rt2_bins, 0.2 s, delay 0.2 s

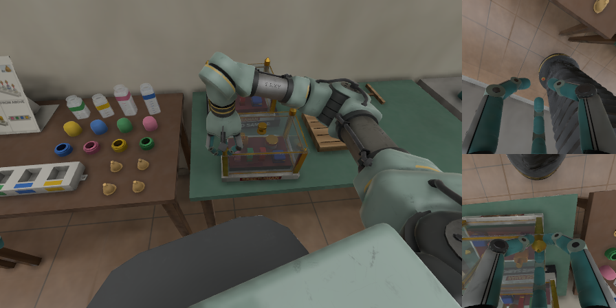R 461 -140 171, 0 0 -100, 76 65 0, 19, tips 0 -17 146, 16 7 146, -15 10 147. L 299 344 273, 0 0 -100, 67 -74 0, 34, tips 0 25 146, 21 -13 147, -22 -13 147. Base. Camera 93 -26 637, 58 -21 -79, -34 -94 0

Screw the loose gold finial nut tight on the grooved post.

0 128 127 128 128 128 128 205 128 126 128 131 131 128 126 130 128 128 128 128 128 128 128 194 128 128 128 128 128 128 128 128 128 128 128 128
